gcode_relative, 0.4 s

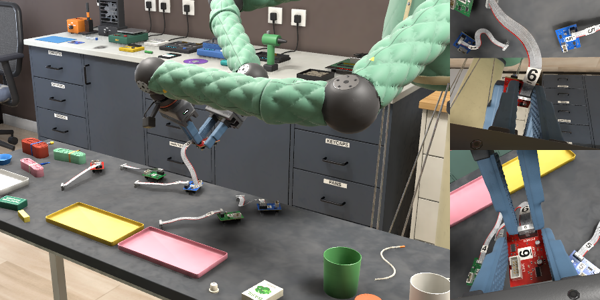R 736 134 975, 67 32 -67, 43 -90 0, 39. L 762 141 987, -48 -22 -85, 43 -90 -1, 16. Camera 942 1724 1521, -15 -93 -34, -99 16 0

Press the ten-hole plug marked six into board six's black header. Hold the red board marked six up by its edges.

T1 G91 G1 X0.0 Y0.0 Z0.0 A0.0 B0.0 C0.0 S29.1
T2 G91 G1 X-0.4 Y0.6 Z-0.3 A0.0 B0.0 C0.0 S30.9
